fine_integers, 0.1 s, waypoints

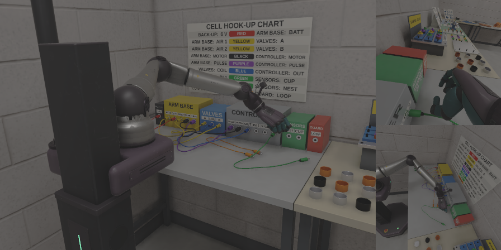R 673 -249 94, 46 -10 -88, -22 -98 0, 15, tips 17 26 106, 17 68 108, 7 44 74, -10 40 66, -21 39 59. Base. Camera -543 -619 509, 79 54 -29, 56 -83 -4
67309,-24949,9444,29774,-3311,7538,1450,1727,2614,10620,1722,6755,10791,658,4374,7380,-999,4016,6577,-2119,3911,5935,0,0,0

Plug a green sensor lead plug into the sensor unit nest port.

63458,-33560,8444,28674,-6600,7311,1489,1729,2607,10621,1682,6807,10790,659,4408,7279,-1013,3934,6484,-2075,3932,5945,-1,17,2
